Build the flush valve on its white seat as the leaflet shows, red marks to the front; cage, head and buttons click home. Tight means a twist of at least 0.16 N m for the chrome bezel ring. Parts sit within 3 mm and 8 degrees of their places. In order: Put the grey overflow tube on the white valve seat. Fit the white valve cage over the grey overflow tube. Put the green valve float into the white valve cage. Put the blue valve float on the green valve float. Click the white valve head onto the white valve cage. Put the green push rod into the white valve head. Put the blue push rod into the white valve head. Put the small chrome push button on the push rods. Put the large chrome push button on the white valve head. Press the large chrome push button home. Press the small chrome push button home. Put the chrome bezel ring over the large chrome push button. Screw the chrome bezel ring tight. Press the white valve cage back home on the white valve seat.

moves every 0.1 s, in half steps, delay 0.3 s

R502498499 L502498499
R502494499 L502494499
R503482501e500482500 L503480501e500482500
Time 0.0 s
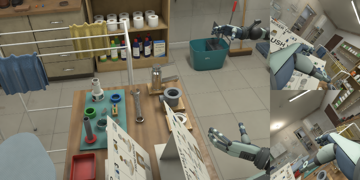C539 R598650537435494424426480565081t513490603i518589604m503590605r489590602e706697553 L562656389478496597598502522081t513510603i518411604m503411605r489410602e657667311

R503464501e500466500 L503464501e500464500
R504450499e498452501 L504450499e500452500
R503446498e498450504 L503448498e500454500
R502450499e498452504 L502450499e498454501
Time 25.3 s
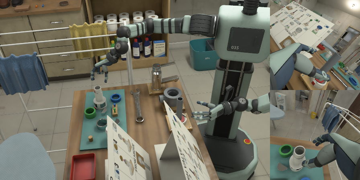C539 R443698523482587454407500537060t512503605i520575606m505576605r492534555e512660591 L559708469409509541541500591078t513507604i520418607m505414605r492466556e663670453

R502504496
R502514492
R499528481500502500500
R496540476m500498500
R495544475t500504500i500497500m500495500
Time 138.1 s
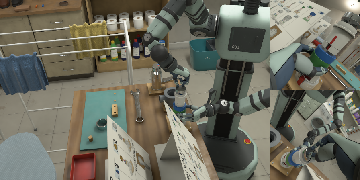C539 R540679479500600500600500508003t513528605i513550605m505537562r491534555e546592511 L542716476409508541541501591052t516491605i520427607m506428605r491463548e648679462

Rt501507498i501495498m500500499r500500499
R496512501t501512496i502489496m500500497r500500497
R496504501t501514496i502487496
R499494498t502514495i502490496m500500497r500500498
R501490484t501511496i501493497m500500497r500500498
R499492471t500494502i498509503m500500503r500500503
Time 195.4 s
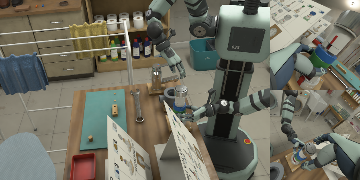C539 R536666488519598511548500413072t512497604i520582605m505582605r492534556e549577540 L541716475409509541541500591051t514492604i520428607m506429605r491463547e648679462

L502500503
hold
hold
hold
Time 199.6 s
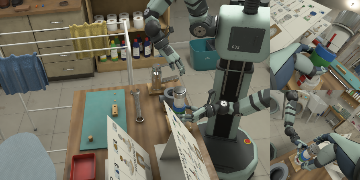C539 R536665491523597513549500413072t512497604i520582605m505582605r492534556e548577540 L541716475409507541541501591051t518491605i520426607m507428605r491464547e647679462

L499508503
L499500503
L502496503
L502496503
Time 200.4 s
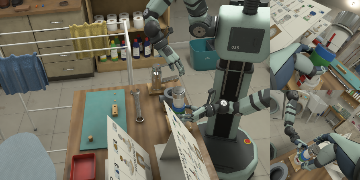C539 R536665490523597513548500413072t512497604i520582605m505582605r492534556e548577540 L541716475409509541541500591051t518490605i519426607m506427605r491464547e648678461

L501490502t498478496i501504500m500515497
L501486502t498482497i501502500m500514497
L501486502t499485498i500501500m499512498
L503488501t500487498i500501500
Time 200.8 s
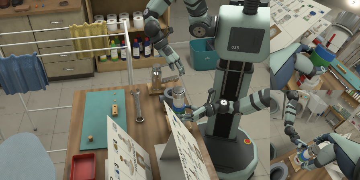C539 R536665490523597513548500413072t512497604i520582605m505582605r492534556e548577540 L541716475409509541541499591051t517490605i519425607m506427606r491464547e648677461

L503492501t500488499i500499500m500511499
Lt500489499m500510499
Lt500490499
Li501499500
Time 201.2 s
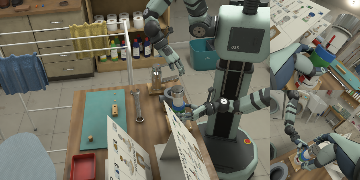C539 R536665490523597513548500413072t512497604i520582605m505582605r492534556e548577540 L541714475409509541541499591053t516491605i519424607m505427606r491464547e648676460

hold
Lt500491500m500510499
L501498504i500499500
hold
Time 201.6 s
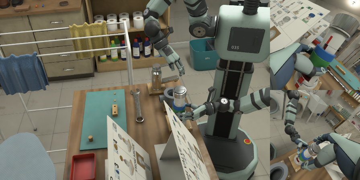C539 R536665490523597513548500413072t512497604i520582605m505582605r492534556e548577540 L541713475409509541541499591053t516491604i519423607m505426606r491464547e648676460

Lm500509498
hold
Lt500491499
hold
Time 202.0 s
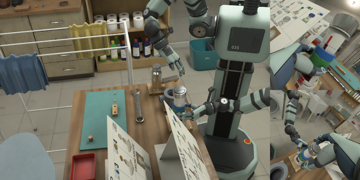C539 R536665490523597513548500413072t512497604i520582605m505582605r492534556e548577540 L541713475409509541541499591054t516491605i520422607m505427606r491464547e648676460

L501500504
L503502508
L504504509
L505506511
L504508509
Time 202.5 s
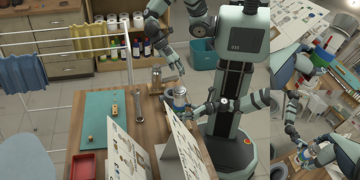C539 R536665490523597513548500413072t512497604i520582605m505582605r492534556e548577540 L541713475409509541541499591054t516491605i520422607m505427605r491464547e648676460

L501510509
L501510509t500496500m500505500
Lt500501500m500501500
Li500499500m500499500
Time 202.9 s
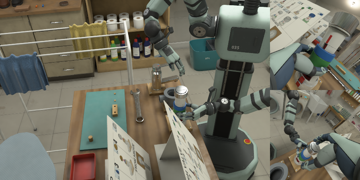C539 R536665490523597513549500413072t512497604i520582605m505582605r492534556e548577540 L542714475409509541541500591054t517491605i520422607m505427605r491464547e648676460

Lt500501500
Lt500501500i500498500
Lt500502500i500498500m500499500
Lt500505500i500496499m500495500
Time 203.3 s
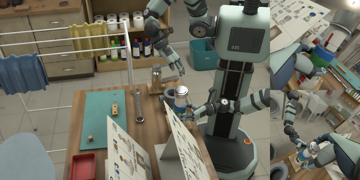C539 R536665490523597513548500413072t512497604i520582605m505582605r492534556e548577540 L542715476409509541541500591058t517493605i520420607m505425605r491464547e648677461

Lt498508500i500495499m500493500r500500503
Lt497508500i500495499m500495500r501502506
Lt497505500m500499500
L498498504r501502507
L497492502t498500500i500501500r500501506
L497490502t499500500r500500506
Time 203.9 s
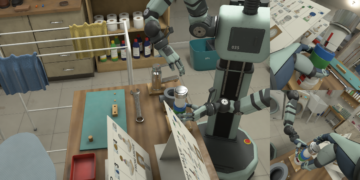C539 R536665490523597513548500413072t512497604i520582605m505582605r492534556e548577540 L542715476409509541541500591071t515500605i520414605m505419605r491465550e648677461

hold
hold
Li500501500r500500502
Li500502500
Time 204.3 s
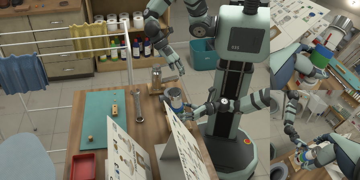C539 R536665490523597513548500413072t512497604i520582605m505582605r492534556e548577540 L541714476409509541541499591073t513502605i520415605m505419605r492467558e648676460

Li500503500
Li500503500r500501499
L503498501
Li500501500r499501498
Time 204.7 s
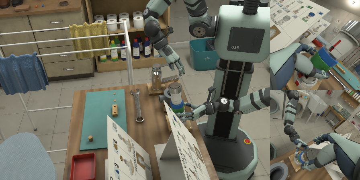C539 R536665490523597513548500413072t512497604i520582605m505582605r492534556e548577540 L541714476409509541541499591072t513502605i520416605m505419606r492466560e648676460

Lr499500498
Lr500499497
hold
hold
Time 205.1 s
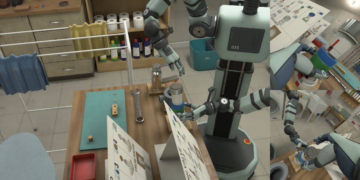C539 R536665490523597513548500413072t512497604i520582605m505582605r492534556e548577540 L541714476409509541541499591070t513502605i520419605m505419606r492467559e648676460

Lr500500499
hold
L501498502499502498500
L501498502498506497500
L498496501495512493500
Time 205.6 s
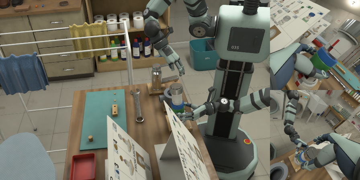C539 R536665490523597513548500413072t512497604i520582605m505582605r492534556e548577540 L541714476409509541541499591070t513502605i520419605m505419606r492466556e648676460

L495496503493518490500
L495494503493520490500
L495494503492520491500
L495496503493516493500
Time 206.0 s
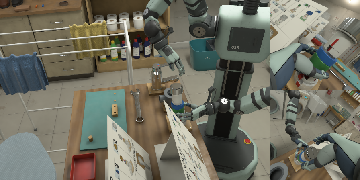C539 R536665490523597513548500413072t512497604i520582605m505582605r492534556e548577540 L541714476412513546547500588070t513502605i520419605m505419606r492467556e648674459

L496496505497510495500
Lr500499501
L501498504499502498500
hold
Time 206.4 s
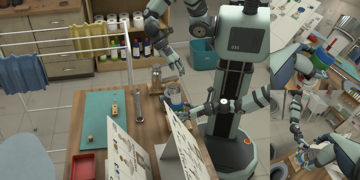C539 R536665490523597513549500413072t512497604i520582605m505582605r492534556e548577540 L540713477420521556557501582070t513502605i520419605m505419606r492467555e647667457

Lt500497500i500503500m500503500r500500501
Lt500496500i500505500m500505500
Lt500496500
Lt500496500i500505500m500505500
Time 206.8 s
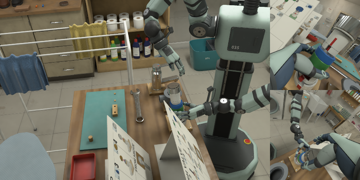C539 R536665490523597513548500413072t512497604i520582605m505582605r492534556e548577540 L540713477421522557558501581070t513502605i520419605m505419606r492466555e647666457

Lt500496500i500505500m500505500
Lt500496500i500505500m500505500
Lt500496500i500505500m500505500
Lt500494500i500503500m500503499
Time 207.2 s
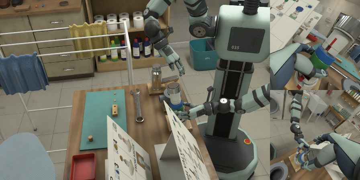C539 R536665490523597513548500413072t512497604i520582605m505582605r492534556e548577540 L540713477421522557558501581059t513497605i520425605m505425606r492466555e647666457

Lt501478498i499510500m500510498r500500498
Lt502464493i499517498m499517496
Lt503460490i499520497m499519495r500500498
Lt503460488i499522496m499521494r500500498
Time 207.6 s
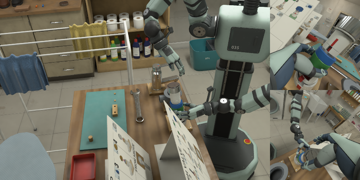C539 R536665490523597513548500413072t512497604i520582605m505582605r492534556e548577540 L540713477421522557558501581054t513495605i520428605m505428605r492466555e647666457

L501496502r500500498
L501492502r500500498
L501490502501498502500m500521495r500500498
L504490499502494503500
L507494500503492505500r500500498
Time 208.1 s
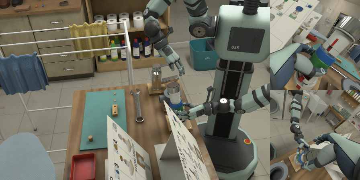C539 R536665490523597513548500413072t512497604i520582605m505582605r492534556e548577540 L540713477421522557558500581051t513492605i520429605m505429605r492466552e646666457

L507496500505490507500
L507496500505488507500
L506494498506486508500r500499498
L507496500506486508500
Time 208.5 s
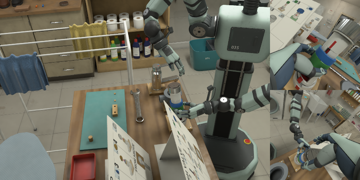C539 R536665490523597513548500413072t512497604i520582605m505582605r492534556e548577540 L540712477419520555556500583051t513492605i520429605m506429605r492466550e647666457

L507496500503486508500
L507496500503488508500
L506496501503490505500r500499499
L506498501502494503500
